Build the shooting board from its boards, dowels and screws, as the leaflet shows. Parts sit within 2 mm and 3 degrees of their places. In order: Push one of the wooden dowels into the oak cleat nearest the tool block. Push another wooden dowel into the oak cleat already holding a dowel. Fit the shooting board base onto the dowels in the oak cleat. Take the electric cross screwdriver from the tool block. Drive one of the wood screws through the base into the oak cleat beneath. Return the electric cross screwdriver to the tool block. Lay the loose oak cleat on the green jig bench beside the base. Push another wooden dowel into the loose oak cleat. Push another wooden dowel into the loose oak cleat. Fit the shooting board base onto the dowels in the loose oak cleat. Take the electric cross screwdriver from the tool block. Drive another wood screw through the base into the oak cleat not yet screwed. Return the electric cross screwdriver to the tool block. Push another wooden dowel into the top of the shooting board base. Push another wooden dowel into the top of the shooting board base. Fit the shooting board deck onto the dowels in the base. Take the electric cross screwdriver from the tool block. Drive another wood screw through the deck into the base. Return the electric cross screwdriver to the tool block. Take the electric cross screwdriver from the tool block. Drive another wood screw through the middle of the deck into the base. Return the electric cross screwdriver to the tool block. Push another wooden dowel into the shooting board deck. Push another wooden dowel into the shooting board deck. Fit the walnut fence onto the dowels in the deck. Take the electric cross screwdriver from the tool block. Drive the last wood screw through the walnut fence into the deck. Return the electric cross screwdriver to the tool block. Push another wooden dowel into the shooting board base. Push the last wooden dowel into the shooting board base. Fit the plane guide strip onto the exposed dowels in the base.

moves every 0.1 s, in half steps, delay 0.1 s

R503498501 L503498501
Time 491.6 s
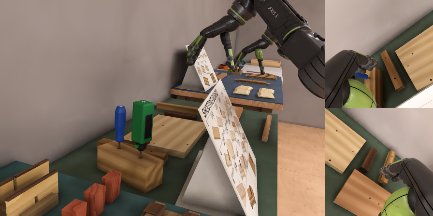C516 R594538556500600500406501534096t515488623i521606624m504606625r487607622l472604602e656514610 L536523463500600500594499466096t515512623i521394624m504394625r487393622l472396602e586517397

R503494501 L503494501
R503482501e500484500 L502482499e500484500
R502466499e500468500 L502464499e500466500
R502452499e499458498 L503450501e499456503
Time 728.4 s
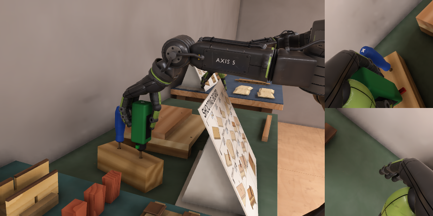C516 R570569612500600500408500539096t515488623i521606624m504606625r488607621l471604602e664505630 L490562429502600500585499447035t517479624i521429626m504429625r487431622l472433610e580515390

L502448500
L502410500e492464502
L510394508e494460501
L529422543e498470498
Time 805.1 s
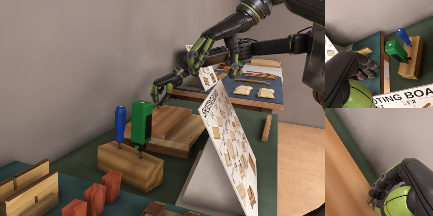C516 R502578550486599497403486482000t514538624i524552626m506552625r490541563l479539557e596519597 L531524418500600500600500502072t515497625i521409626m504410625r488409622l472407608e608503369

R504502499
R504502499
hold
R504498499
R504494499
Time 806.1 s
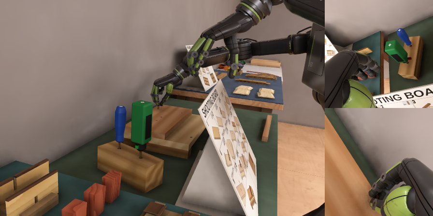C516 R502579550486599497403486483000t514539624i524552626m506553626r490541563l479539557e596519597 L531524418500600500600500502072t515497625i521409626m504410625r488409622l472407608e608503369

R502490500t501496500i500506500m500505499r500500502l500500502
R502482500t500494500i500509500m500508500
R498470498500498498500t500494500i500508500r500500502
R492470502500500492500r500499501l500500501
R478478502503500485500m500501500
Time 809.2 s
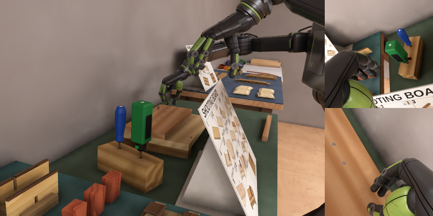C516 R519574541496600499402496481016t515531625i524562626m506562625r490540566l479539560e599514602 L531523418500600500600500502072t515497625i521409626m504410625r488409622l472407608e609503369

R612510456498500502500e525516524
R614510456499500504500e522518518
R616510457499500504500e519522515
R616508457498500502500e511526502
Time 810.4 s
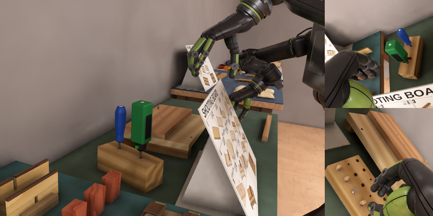C516 R577582518489599498402489482015t515532625i524562626m506562625r490540566l479539560e605531602 L531524417500600500600500502072t515497625i521409626m504410625r488409622l472407608e608503370

hold
hold
R500516500
R500532500t500506500i500495500m500495500e504512497
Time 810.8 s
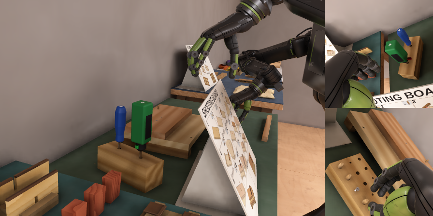C516 R577584518489599498402489482015t515532625i524562626m506562625r490540566l479539560e605533601 L531524418500600500600500502072t515497625i521409626m504410625r488409622l472407608e608503370

R500536502e504512497
R500530502t500505500i500494500m500494500
R502518502t500505500i500494500m500494500
Rt500505500i500494500m500494500
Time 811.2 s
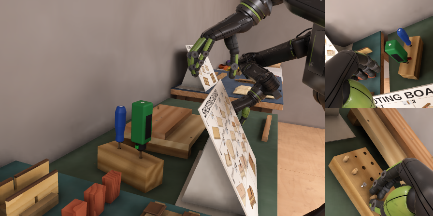C516 R577591518489599498402489482002t515538625i524555626m506555626r490540566l479539560e606535601 L531524418500600500600500502072t515497625i521409626m504410625r488409622l472407608e608503370

hold
Rt500503499i499498499m500499499r500500499l500500499
Rr500501498l500500498
hold
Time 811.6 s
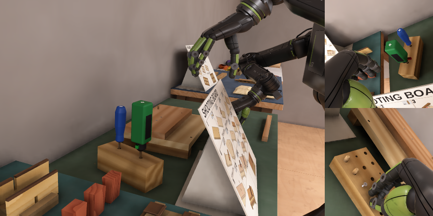C516 R577591518489599498402489482000t515539625i524553626m507553626r490540565l478539559e606535601 L531524418500600500600500502072t515497625i521409626m504410625r488409622l472407608e608503370

Rr500501498
hold
R500500502
R500490502
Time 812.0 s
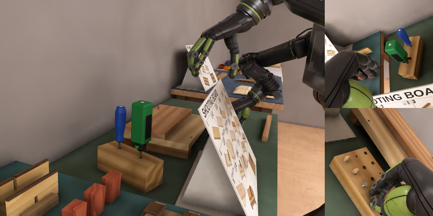C516 R577591518489599498402489482000t515539625i524554626m507553625r490541563l478539558e606535601 L531524418500600500600500502072t515497625i521409626m504410625r488409622l472407608e608503370

R502476500
R502466502l501500499
R499462504
R476452521e498458523
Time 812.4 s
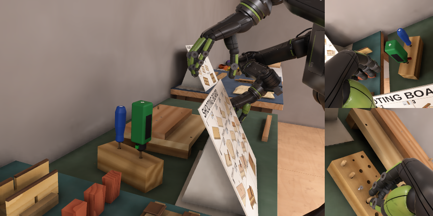C516 R577585518489599498402489482000t515539625i524554626m507553625r490541563l479539557e605533601 L531524418500600500600500502072t515497625i521409626m504410625r488409622l472407608e608503370

R448446539498500502500e507440535
R421452546
R407466547
R399472546
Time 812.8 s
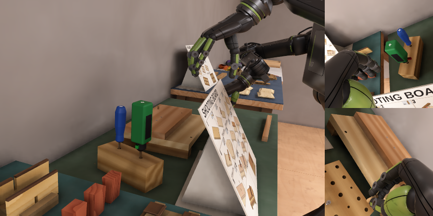C516 R561576527489599498402488482000t515539625i524554626m507553625r490541563l479539557e607521608 L531524418500600500600500502072t515497625i521409626m504410625r488409622l472407608e608503370

R397472547498500502500e500460510
R397472545499500504500
R399472546
R408476542
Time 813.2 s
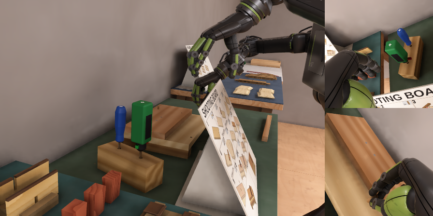C516 R538570536487599497403487481000t515539625i524554626m507553625r490541563l479539557e606514609 L531524418500600500600500502072t515497625i521409626m504410625r488409622l472407608e608503369

R421484536499500504500
R451504522
R483522509e492506491
R501520504e497504496
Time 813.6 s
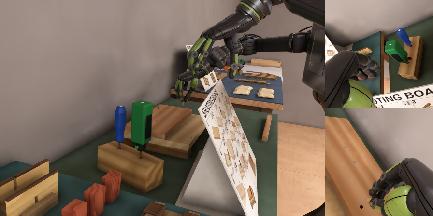C516 R527571541486599497403486481000t515539625i524554626m507553625r490541563l479539557e604514607 L531524418500600500600500502072t515497625i521409626m504410625r488409622l472407608e608503369

hold
hold
hold
R503506504
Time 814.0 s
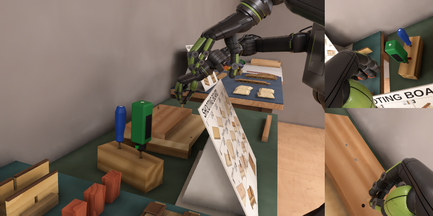C516 R527572541486599497403485482000t515539625i524554626m507553625r490541563l479539557e604514607 L531524418500600500600500502072t515497625i521409626m504410625r488409622l472407608e608502369

R505514503
R507520503
R505520503
R501516506
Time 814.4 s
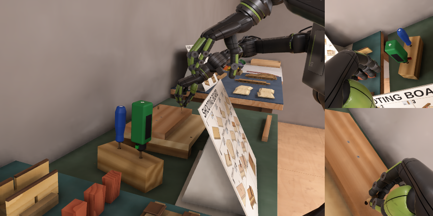C516 R527576541486599497403485482000t515539625i524554626m507553625r490541563l479539557e605516607 L531524418500600500600500502072t515497625i521409626m504410625r488409622l472407608e608502369

R499510504
R498504502
R500502502
R502502502
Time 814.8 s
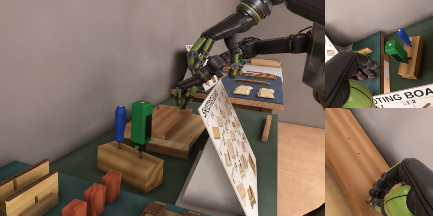C516 R527578542486599497403485482000t515539625i524554626m507553625r490541563l479539557e605517607 L531524418500600500600500502072t515497625i521409626m504410625r488409622l472407608e608502369

R502504502
R502504502
R504504501
hold
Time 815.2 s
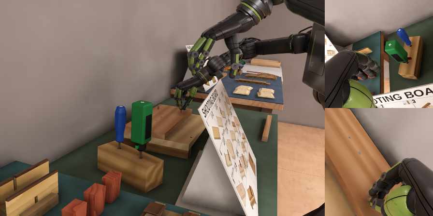C516 R527579542486599497403485482000t515539625i524554626m507553625r490541563l479539557e605518607 L531524418500600500600500502072t515497625i521409626m504410625r488409622l472407608e608502369

R502500502
R502496502
R502492502
R502492502
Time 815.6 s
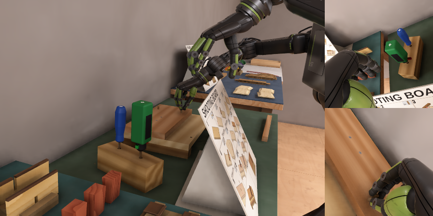C516 R527579542486599497403486482000t515539625i524554626m507553625r490541563l479539557e605518607 L531524418500600500600500502072t515497625i521409626m504410625r488409622l472407608e608503369

Rt501503499i499497499m500498499
hold
hold
R502498502t500502499i500498499m500499499
Rt500499500i500502500m500503500r500499501l500500501
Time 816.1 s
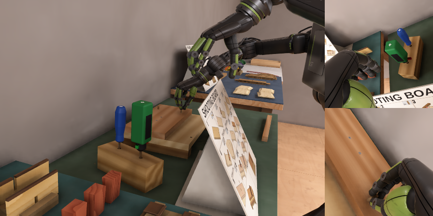C516 R527578542486599497403485482000t515539625i524554626m507553625r490541563l479539557e605518607 L531524418500600500600500502072t515497625i521409626m504410625r488409622l472407608e608502369

R502494502t500494500i500506500m500508500r500500502l500500502
R502484500t500493500i500507500m500509501
R496474501501500496500i500506500r500500502l500500502
R490472500502500491500
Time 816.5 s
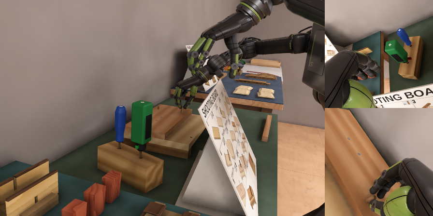C516 R527577542486599497403485482009t515535624i524559626m507559625r490541565l479539558e605517607 L531524418500600500600500502072t515497625i521409626m504410625r488408622l472407608e608502369

R477480498503500483500
R471494497504500477500
R480502500503500483500
R492508500
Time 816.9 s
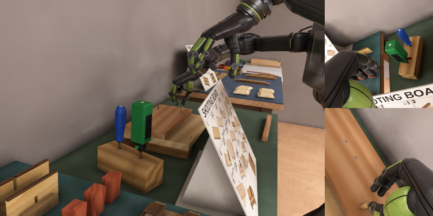C516 R523574541497600499402497481015t515532624i524562626m507562626r490540566l479539560e600512603 L531524418500600500600500502072t515497625i521409626m504410625r488409622l472407608e608502369

R500510502
R505510503500500500500 L505496503
R505512503e497502496
R505520503e497504496
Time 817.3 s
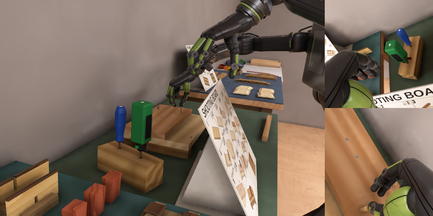C516 R522576541500600499402500481014t515533624i524562626m507562626r490540566l479539560e598512601 L531524418500600500600500502072t515497625i521409626m504410625r488408622l472407608e608502369

R505526503500502498500
R505532503
R507536505502500498500
R507540505t501498501
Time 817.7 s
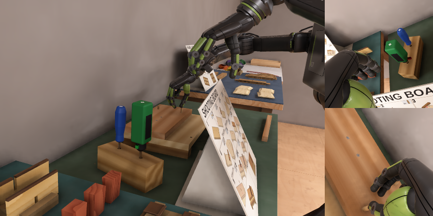C516 R522577541501600499402500482014t514533624i524562626m507562626r490540566l479539560e598513600 L531524417500600500600500502072t515497625i521409626m504410625r488409622l472407608e608503370

R507542505
R507544507
R505542507t502496502
hold
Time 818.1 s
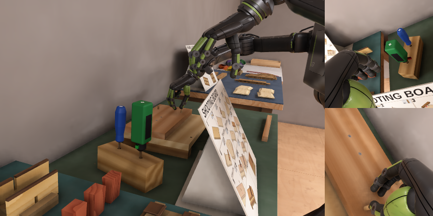C516 R522579541501600499402501481013t514534623i524562626m507562626r490540566l479539560e598514600 L531523417500600500600500502072t515497625i521409626m504410625r488409622l472407608e608503370

hold
R505508505t503495502
R505476505t503494502
R503448504
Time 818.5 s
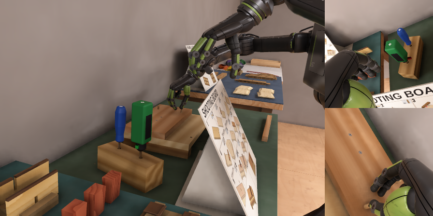C516 R522577541503600500402502481016t516531625i524562626m507562626r490540566l479539560e598513601 L530524418500600500600500502072t515497625i521409626m504410625r488408622l472407608e608503370

R503436504t499499500e504464509
R508456500t499502499
Rt499503499
hold
